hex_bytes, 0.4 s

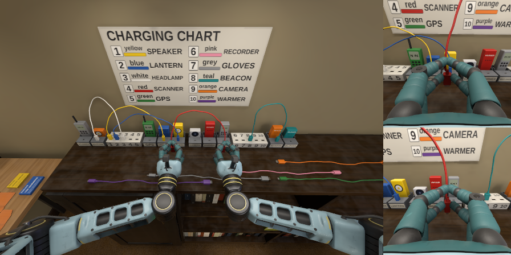R 129 464 385, 0 1 100, 100 0 0, 0, tips 18 -2 130, 19 7 131, -19 12 130, -19 -10 130. L -76 463 386, 0 1 100, 100 0 0, 0, tips 19 4 131, 19 -5 132, -19 -13 131, -19 13 131. Base. Head 0 43. Camera 575, 0 68 73, 100 0 0

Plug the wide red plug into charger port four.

8017FB800800800800FFF8008008008008008008008008008008008008007FB800800800800FFF8008008008008008008008008008008008007E8DAF80A800800
